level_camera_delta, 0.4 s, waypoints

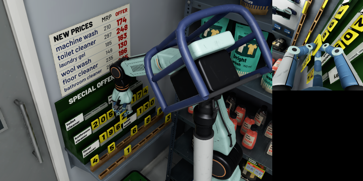R -61 907 956, 0 100 0, -72 -1 69, 2, tips 0 -13 146, 6 4 146, -5 4 147. Base. Camera 1954, 0 63 78, 100 0 0

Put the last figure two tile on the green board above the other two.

R385454502501500501501t500515492i484490489m518489488 B500500500
